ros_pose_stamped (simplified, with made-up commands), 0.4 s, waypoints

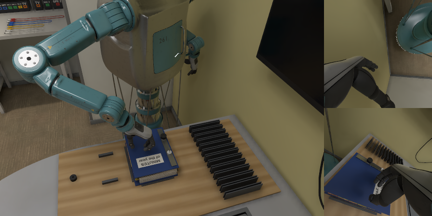R 286 -368 864, -13 -7 -99, 73 67 -14, 33, tips 15 23 124, 24 71 125, 6 71 125. L 15 318 785, -80 14 -59, -60 -29 75, 96, tips 15 12 123, 21 -106 124, 4 -106 125. Base. Camera 728 -795 1592, -47 59 -66, 77 63 2
right_pose: {position: {x: 0.2858, y: -0.3684, z: 0.8641}, orientation: {x: -0.403, y: -0.912, z: 0.058, w: 0.045}}
right_gripper: {position: 0.0329}
right_thumb: {thumb_x: 0.0146, thumb_y: 0.0229, thumb_z: 0.1242}
right_index: {index_x: 0.0241, index_y: 0.0708, index_z: 0.1254}
right_middle: {middle_x: 0.0061, middle_y: 0.0709, middle_z: 0.1254}
left_pose: {position: {x: 0.0147, y: 0.3184, z: 0.7854}, orientation: {x: 0.699, y: -0.552, z: -0.399, w: 0.218}}
left_gripper: {position: 0.0960}
left_thumb: {thumb_x: 0.0152, thumb_y: 0.0120, thumb_z: 0.1231}
left_index: {index_x: 0.0212, index_y: -0.1057, index_z: 0.1242}
left_middle: {middle_x: 0.0041, middle_y: -0.1062, middle_z: 0.1253}
base: {forward: 0.0000, left: 0.0000, turn_left: 0.000}

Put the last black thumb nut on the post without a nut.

right_pose: {position: {x: 0.2090, y: -0.5088, z: 0.8366}, orientation: {x: -0.297, y: -0.952, z: 0.043, w: 0.051}}
right_gripper: {position: 0.0327}
right_thumb: {thumb_x: 0.0142, thumb_y: 0.0226, thumb_z: 0.1244}
right_index: {index_x: 0.0241, index_y: 0.0709, index_z: 0.1254}
right_middle: {middle_x: 0.0062, middle_y: 0.0715, middle_z: 0.1247}
left_pose: {position: {x: 0.0147, y: 0.3184, z: 0.7854}, orientation: {x: 0.699, y: -0.553, z: -0.398, w: 0.217}}
